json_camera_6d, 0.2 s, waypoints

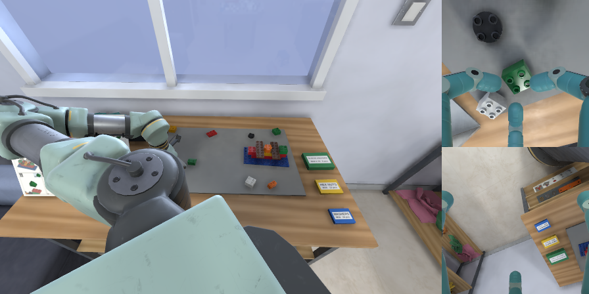R 426 163 158, 0 70 72, -51 -62 60, 142, tips 0 -82 147, 71 41 147, -71 41 147. L -199 103 690, 0 69 72, 100 -3 3, 35, tips 0 26 133, 22 -13 133, -22 -12 133. Base. Head 59 46. Camera 610, 0 -69 -72
{"right": {"position": [0.426, 0.163, 0.158], "rotation": [-0.860, 0.367, -0.356, -0.511, -0.618, 0.597], "gripper": 0.142, "thumb": [0.000, -0.082, 0.147], "index": [0.071, 0.041, 0.147], "middle": [-0.071, 0.041, 0.147]}, "left": {"position": [-0.199, 0.103, 0.690], "rotation": [-0.040, -0.719, 0.694, 0.999, -0.029, 0.027], "gripper": 0.035, "thumb": [0.000, 0.026, 0.133], "index": [0.022, -0.013, 0.133], "middle": [-0.022, -0.012, 0.133]}, "base": [0.000, 0.000, 0.000], "head": [1.035, 0.802]}

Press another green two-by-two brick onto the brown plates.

{"right": {"position": [0.426, 0.163, 0.158], "rotation": [-0.860, 0.368, -0.355, -0.511, -0.617, 0.598], "gripper": 0.142, "thumb": [0.000, -0.082, 0.147], "index": [0.071, 0.041, 0.147], "middle": [-0.071, 0.041, 0.147]}, "left": {"position": [-0.200, 0.112, 0.700], "rotation": [-0.040, -0.721, 0.692, 0.999, -0.029, 0.027], "gripper": 0.035, "thumb": [0.000, 0.026, 0.133], "index": [0.022, -0.013, 0.133], "middle": [-0.022, -0.012, 0.133]}, "base": [0.000, 0.000, 0.000], "head": [1.035, 0.802]}
